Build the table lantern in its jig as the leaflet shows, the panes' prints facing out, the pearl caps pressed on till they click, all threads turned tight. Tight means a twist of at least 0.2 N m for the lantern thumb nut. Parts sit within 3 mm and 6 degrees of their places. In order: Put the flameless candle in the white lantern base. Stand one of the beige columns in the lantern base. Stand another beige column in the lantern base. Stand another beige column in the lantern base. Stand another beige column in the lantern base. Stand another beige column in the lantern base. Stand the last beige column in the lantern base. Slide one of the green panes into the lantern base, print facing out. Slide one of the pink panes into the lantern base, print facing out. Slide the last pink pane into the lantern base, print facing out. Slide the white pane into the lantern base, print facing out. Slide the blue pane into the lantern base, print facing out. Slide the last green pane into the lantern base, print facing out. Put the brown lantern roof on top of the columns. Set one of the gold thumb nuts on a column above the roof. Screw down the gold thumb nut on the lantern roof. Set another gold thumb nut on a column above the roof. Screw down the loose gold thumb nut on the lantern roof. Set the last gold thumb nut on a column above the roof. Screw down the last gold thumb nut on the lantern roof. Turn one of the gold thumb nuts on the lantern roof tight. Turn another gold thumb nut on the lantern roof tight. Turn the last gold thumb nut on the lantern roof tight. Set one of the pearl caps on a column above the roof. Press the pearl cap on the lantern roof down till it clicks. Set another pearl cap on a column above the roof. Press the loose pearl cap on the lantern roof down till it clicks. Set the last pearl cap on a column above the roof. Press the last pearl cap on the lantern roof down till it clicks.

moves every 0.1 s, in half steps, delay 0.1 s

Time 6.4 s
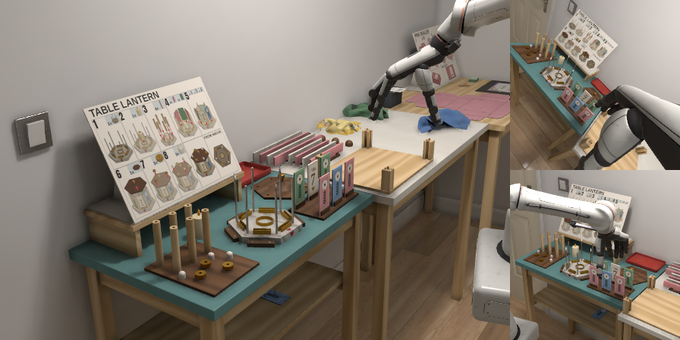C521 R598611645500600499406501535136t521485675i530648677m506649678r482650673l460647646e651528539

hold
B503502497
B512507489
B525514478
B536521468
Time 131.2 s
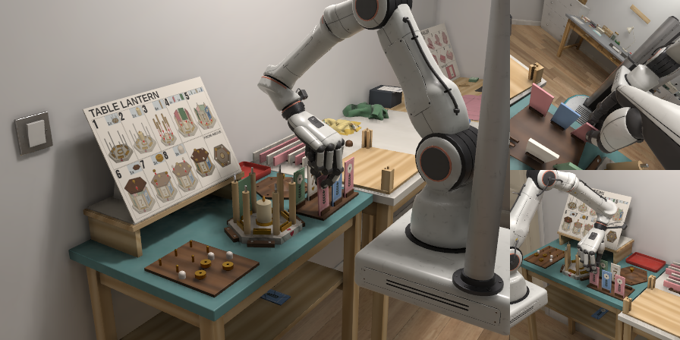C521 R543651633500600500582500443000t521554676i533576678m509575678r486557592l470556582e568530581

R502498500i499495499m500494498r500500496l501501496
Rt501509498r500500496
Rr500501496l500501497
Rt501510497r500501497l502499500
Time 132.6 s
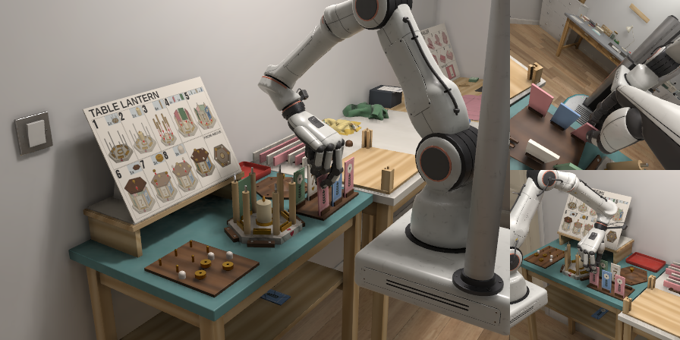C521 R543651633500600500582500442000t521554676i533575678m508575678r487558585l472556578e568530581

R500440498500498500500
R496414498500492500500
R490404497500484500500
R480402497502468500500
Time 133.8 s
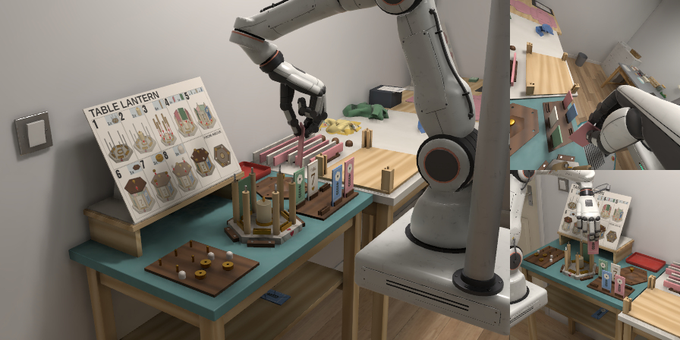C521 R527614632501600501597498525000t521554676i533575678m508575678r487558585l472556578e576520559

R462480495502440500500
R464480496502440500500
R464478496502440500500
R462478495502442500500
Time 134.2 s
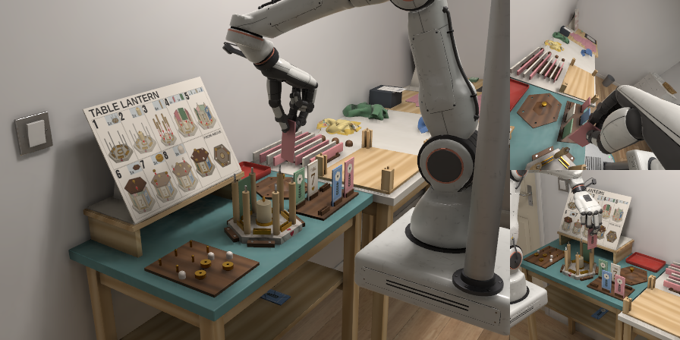C521 R518610631502600502576497565000t521554676i533575678m508575678r487558585l472556578e582517553

R462480495502442500500
R464486496502440500500
R464492496502440500500
R466518496502446500500
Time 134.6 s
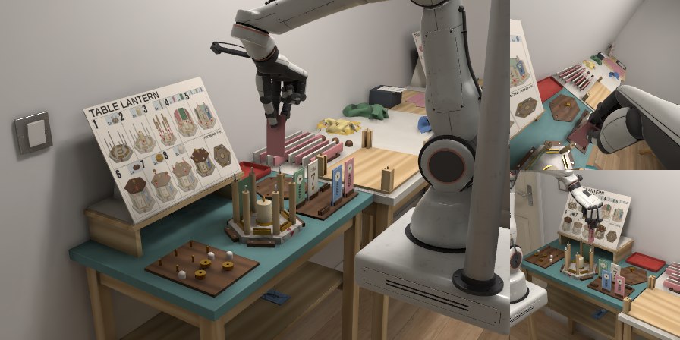C521 R510607630502600503544496590000t521554676i533575678m508575678r487558585l472556578e587516549

R470544498500454500500
R484554499500472502500
R496548500502488504500
R502526500
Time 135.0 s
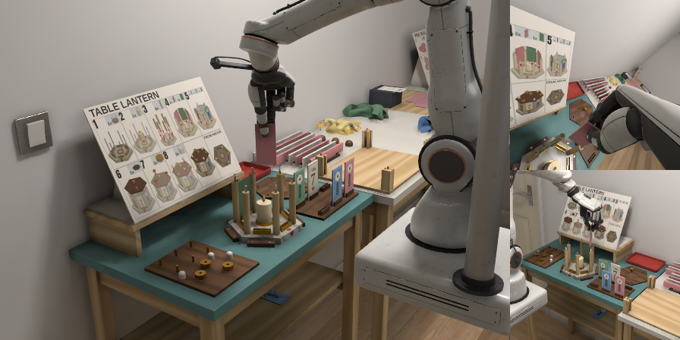C521 R504614630503600504512496599000t521554676i533575678m508575678r487558585l472556578e589516548

R502506500
hold
hold
R502500500
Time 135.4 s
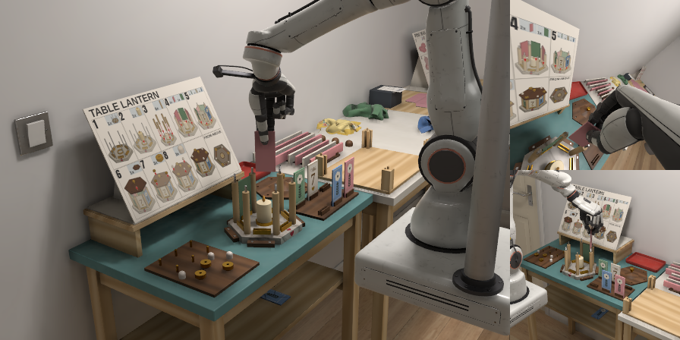C521 R504618630501600505511495599000t521554676i533575678m508575678r487558585l472556578e589516548

hold
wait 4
R502502500502498500500
R504508500506498500500
R504508498506498500500
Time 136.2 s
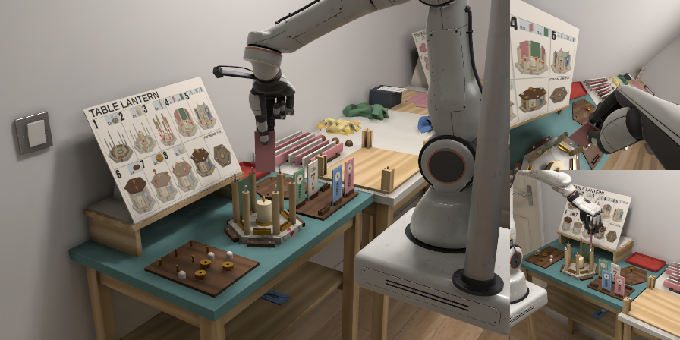C521 R504618630501600506510494599000t521554676i533575678m508575678r487558585l472556578e589516548

R502506498
R502504500502500500500
R502506500
R502506500
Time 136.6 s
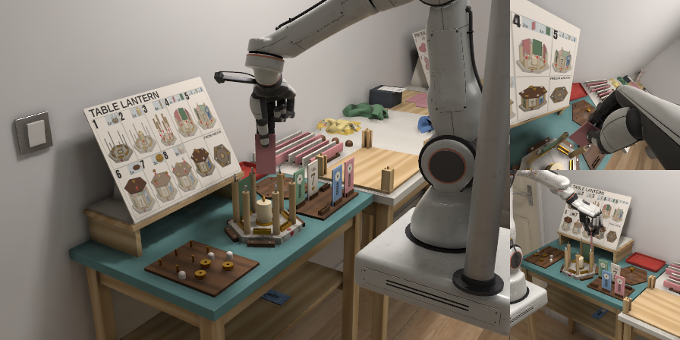C521 R504620630501600508510491599000t521554676i533575678m508575678r487558585l472556578e589516548

R502508500
hold
hold
hold
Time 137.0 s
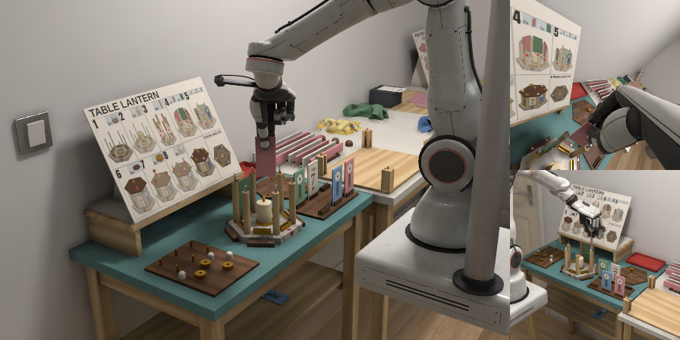C521 R504622630501600508510491599000t521554676i533575678m508575678r487558585l472556578e588516548

R502524500
R502550500
R502572500
R500578500
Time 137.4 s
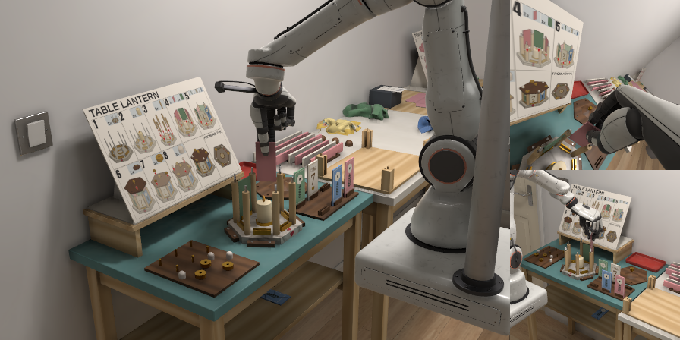C521 R504627630501600508510492599000t521554676i533575678m508575678r487558585l472556578e586516549

R502572498
R502560498
R502540500
R502526500
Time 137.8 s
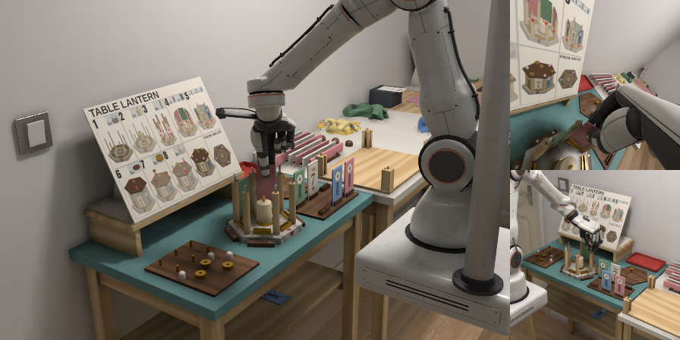C521 R504644630501600508510492599000t521554676i533575678m508575678r487558585l472556578e577519554

R502516500
R502516498
hold
R502502500
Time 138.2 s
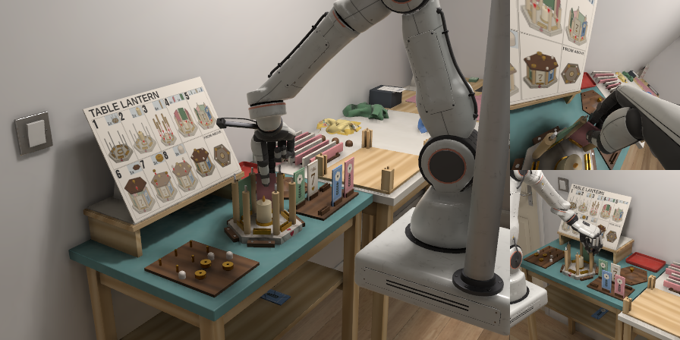C521 R504648630501600508510492599000t521554676i533575678m508575678r487558585l472556578e575520555

hold
hold
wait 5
Rt500495501i500502500m500502500r500500499l500499501
Rt500491502
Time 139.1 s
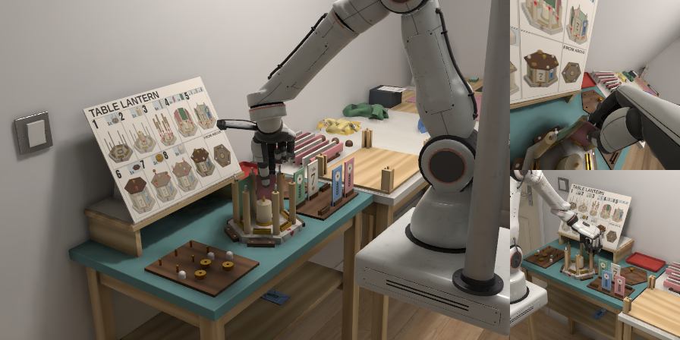C521 R504648630501600508510492599001t521553676i533575678m508575678r487558585l472556578e575520555

Rt500491502i500502500m500503500
Rt500495501i500502500r500500501l500499501
Rt500502499i499501500m499501500r500500501
Rt500504499i499501500m499501500r500501500l500499501
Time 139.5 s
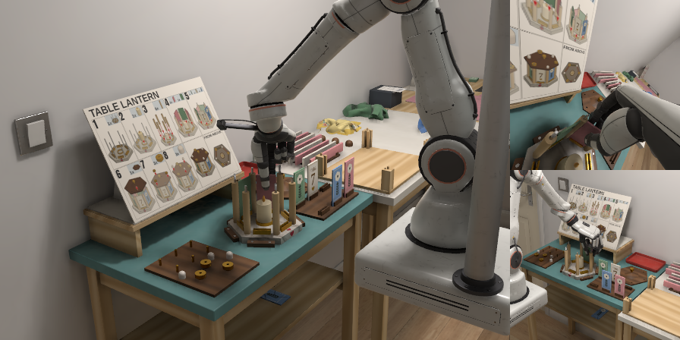C521 R504648630501600508510492599011t521546678i533578678m508578678r487557586l471555579e575520555

Rt500504499r500500499l500499501
Ri499501500m499501500
hold
Rl501499501
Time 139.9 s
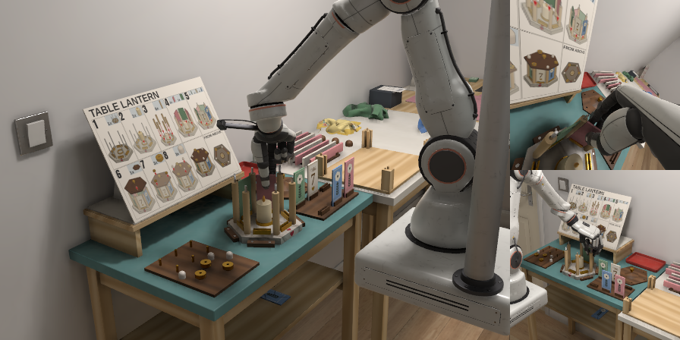C521 R504648630501600508510492599008t521550677i532579678m507579678r487557585l470554580e575520555

Ri499500500m499500500
hold
Rl501499501
R502484500t500498500i503507500m503507500r499499504l500501502
R502456500t500492500i503512500m503512500
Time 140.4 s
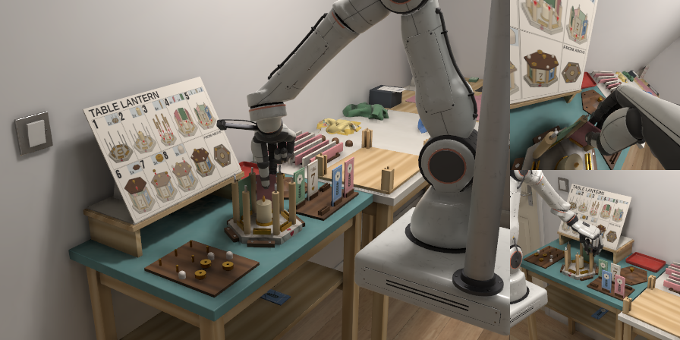C521 R504648630501600508510492599008t521550677i531579678m506579678r487557585l471552581e575519555

R510430503500496500500
R525414512498488500500r500500503l500501501
R550426525496476498500r500500503l500501501
R577464541496464498500l500501501
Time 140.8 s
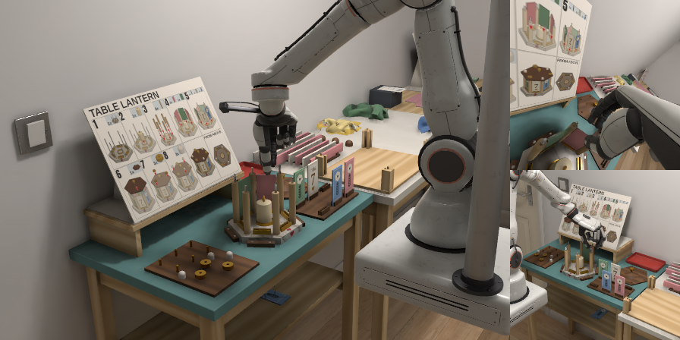C521 R506635631501600508505492600027t521542677i534590678m509591678r486556590l470554583e585517551

R589496548496460498500r499501502l500501501
R577508541496464498500r499501502
R564508532498468498500
R558508530500472500500r500500501
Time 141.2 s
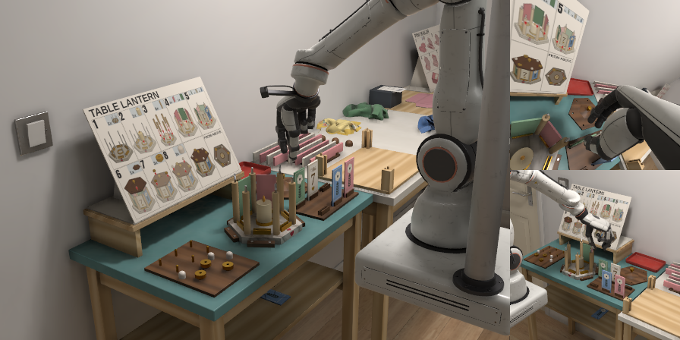C521 R524632641501600504474496597028t521542677i534591678m509591678r486557593l469555584e599515543

R546506525500480500500
R535502518500486500500
R531502514500486498500
R531502516500486498500
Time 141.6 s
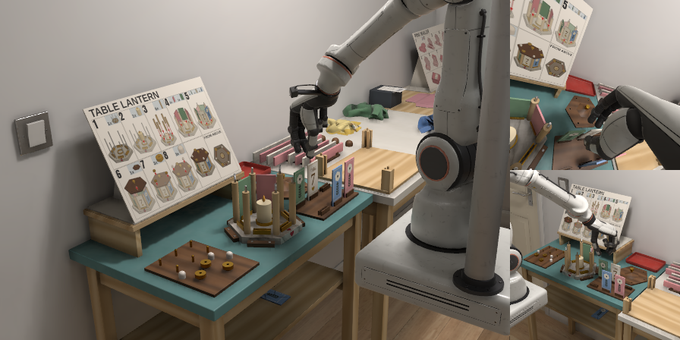C521 R533633645500600503460497592028t521542677i534591678m509591678r486557594l469555584e600515542

R531504516500486500500
R531504516498488500500
R531504516498488500500
R531504516500486500500
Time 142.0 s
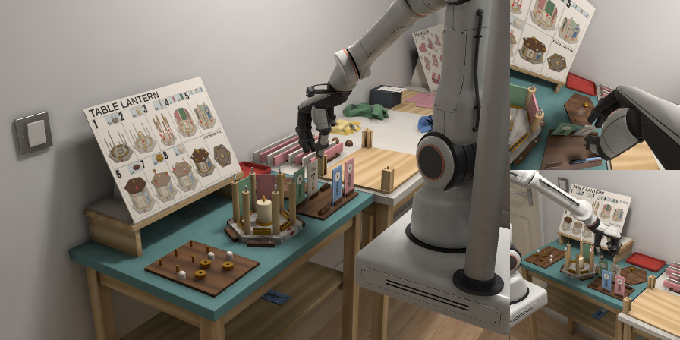C521 R539634648500600502452498588028t521542677i534591678m509591678r486557594l469555584e599515543

R531504516500484498500
R533502518500484498500
R533504518498484500500
R533504516498484500500
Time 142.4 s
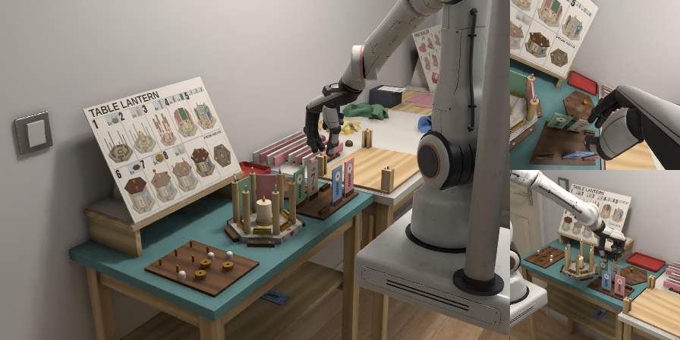C521 R546635653501600502441499581028t521542677i534591678m509591678r486557594l469555584e598515546

R531504516500484500500
R543506523500478500500
R560508532498470500500
R568512537496468500500
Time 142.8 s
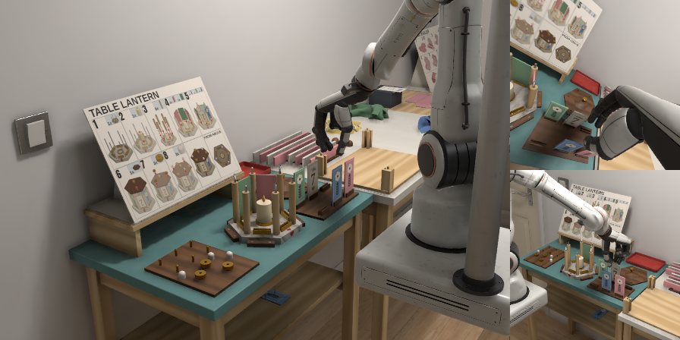C521 R555636657500600501429500570028t521542677i534591678m509591678r486557594l469555584e598516554

R554524528498476500500
R533530516498486500500
R514520505
R504504500500498498500
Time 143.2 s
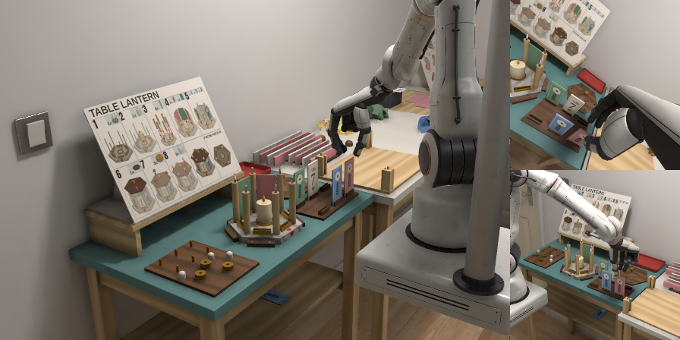C521 R565641662499600499419500558028t521542677i534591678m509591678r486557594l469555584e599518564

hold
hold
hold
hold
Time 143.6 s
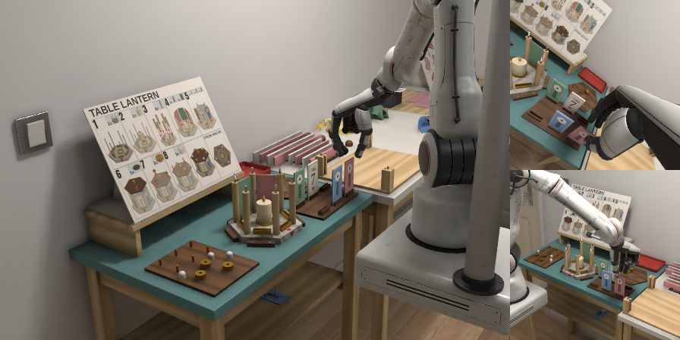C521 R565641662500600499418501558028t521542677i534591678m509591678r486557594l469555584e599518564

R498500498
hold
R498500498
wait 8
R500520500500498500500t500506500i500494500m500494500
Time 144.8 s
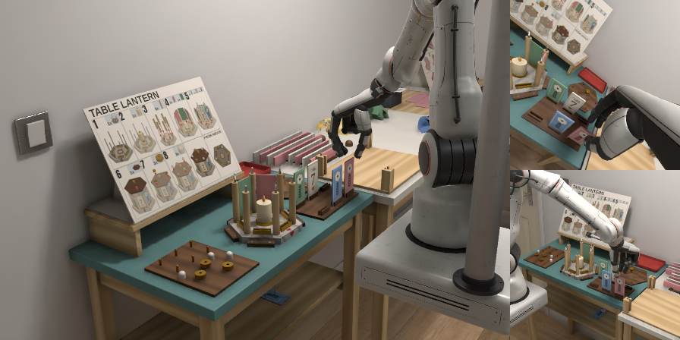C521 R565642662500600499418501558028t521542677i534591678m509591678r486557594l469555584e599518564

R500540500500494500500
R500548500500494500500i500494500m500494500
R502540500500494500500t500505500i500494500m500494500
R502522498t500505500i500494500m500494500
